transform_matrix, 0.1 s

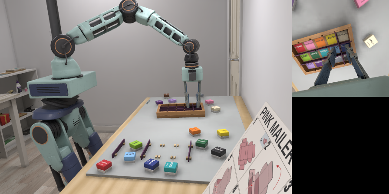R 609 137 51, 0 0 -100, 99 12 0, 33. Base. Camera 706 -1052 401, -26 93 -24, 97 25 -8
matrix: -0.119 0.993 -0.003 0.609 0.993 0.119 -0.002 0.137 -0.002 -0.003 -1.000 0.051; gripper: 0.033
base: 0.000 0.000 0.000

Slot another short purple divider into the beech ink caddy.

matrix: -0.117 0.993 -0.004 0.610 0.993 0.117 -0.002 0.132 -0.001 -0.004 -1.000 0.072; gripper: 0.034
